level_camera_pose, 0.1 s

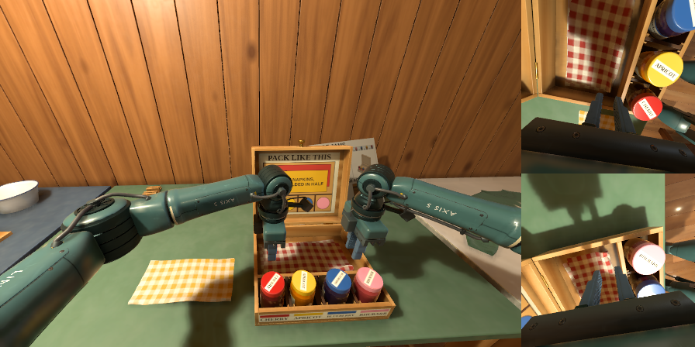R 246 411 351, 0 100 -1, 5 -1 -100, 24. L 28 411 345, 0 100 0, 4 0 -100, 21. Base. Camera 517, 0 46 89, 100 0 0
R562603338500600499505499400024 L507603336500600500504500400021 B500500500

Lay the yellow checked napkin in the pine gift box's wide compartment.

R553596336500600499505499400028 L498595334500600499504499400028
